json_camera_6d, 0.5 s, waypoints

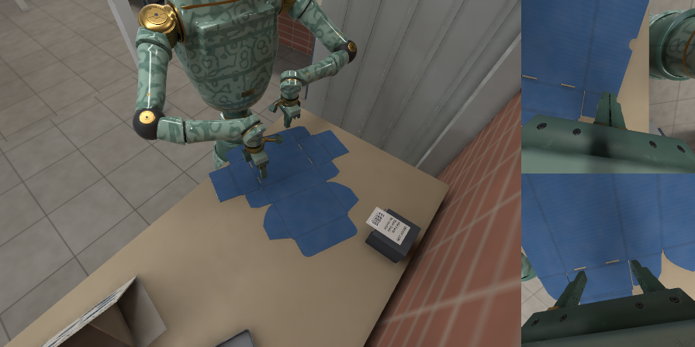R -6 -25 954, 11 54 84, 41 74 -53, 80. L 115 -212 1099, 2 58 82, -43 -73 53, 1. Base. Camera 836, -2 -58 -81
{"right": {"position": [-0.006, -0.025, 0.954], "rotation": [0.906, -0.399, 0.141, 0.409, 0.742, -0.531], "gripper": 0.080}, "left": {"position": [0.115, -0.212, 1.099], "rotation": [-0.905, 0.358, -0.230, -0.425, -0.734, 0.529], "gripper": 0.001}, "base": [0.000, 0.000, 0.000]}

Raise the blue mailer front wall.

{"right": {"position": [0.050, 0.014, 1.000], "rotation": [0.899, -0.432, 0.077, 0.402, 0.741, -0.537], "gripper": 0.080}, "left": {"position": [0.048, -0.200, 1.152], "rotation": [-0.906, 0.358, -0.228, -0.424, -0.734, 0.530], "gripper": 0.000}, "base": [0.000, 0.000, 0.000]}
